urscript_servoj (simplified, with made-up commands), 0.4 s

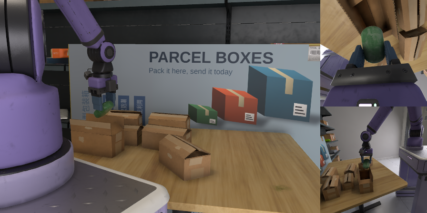R joints -56 50 -32 102 -135 -35 87, 768 274 935, 8 5 -100, 100 -1 8, 52. Camera 29 -481 1135, 81 56 -19, 57 -82 0
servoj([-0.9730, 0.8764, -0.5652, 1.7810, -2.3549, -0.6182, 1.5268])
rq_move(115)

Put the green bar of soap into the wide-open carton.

servoj([-0.9971, 0.9579, -0.5790, 1.5990, -2.4797, -0.7969, 1.4884])
rq_move(142)
